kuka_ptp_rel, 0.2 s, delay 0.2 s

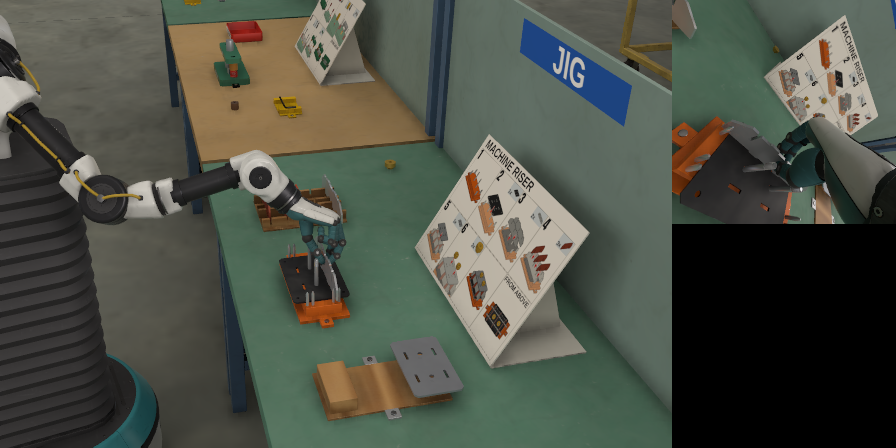R joints 33 39 70 20 -62 -6, 558 -601 75, 2 -32 -95, 98 -18 8, 0, tips 15 39 124, 24 53 126, 6 54 125, -10 43 56, -22 42 51. Torso joints 354. Base. Camera -19 -1881 960, 37 79 -50, 91 -42 1

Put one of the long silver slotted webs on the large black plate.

PTP_REL {A1 -0.03, A2 0.01, A3 0.05, A4 0.00, A5 -0.02, A6 0.03}
